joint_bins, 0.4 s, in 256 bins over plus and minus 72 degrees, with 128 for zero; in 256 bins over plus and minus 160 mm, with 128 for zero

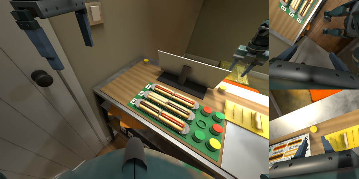R joints 103 52 -107 47 -84 86 38, 566 -529 167, 8 -8 -99, -69 -72 0, 48. L joints 129 39 -88 104 -52 106 -31, 351 139 374, 0 -1 -100, -98 22 0, 110. Torso joints 407. Base. Head 0 44. Camera 112 0 479, 72 0 -70, 0 -100 0

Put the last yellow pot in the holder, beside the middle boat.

110 125 130 120 130 110 116 111 128 128 128 128 128 128 128 254 128 128 128 128 128 128
